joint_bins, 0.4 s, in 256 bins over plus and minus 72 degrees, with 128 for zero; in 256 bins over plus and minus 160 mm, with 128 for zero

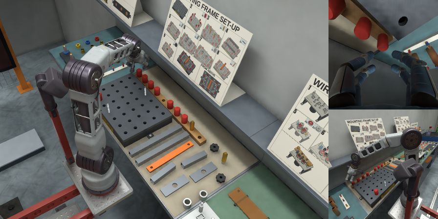R joints -33 1 112 10 36 -109, 754 317 98, 38 37 -85, -71 71 0, 39, tips 19 -27 147, 18 27 147, -18 27 147, -18 -27 146. Torso joints 178. Base. Camera 86 -825 1161, 40 55 -73, 81 -59 0

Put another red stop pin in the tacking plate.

128 129 131 129 123 127 79 128 128 128 128 128 128 128 128 128 128 128 128 128 128 128 128
